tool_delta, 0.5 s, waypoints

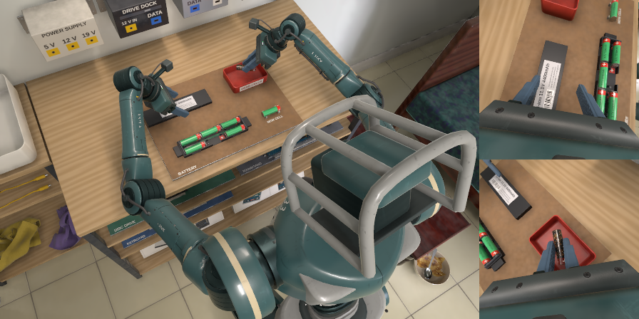R 73 877 800, -57 82 2, 4 1 100, 17. L -137 890 647, 51 82 27, 47 -1 -88, 72. Base. Camera 1751, 5 89 46, 100 -6 0

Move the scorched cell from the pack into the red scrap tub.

R499499501500500500491 L498478499501499501500 B500500500
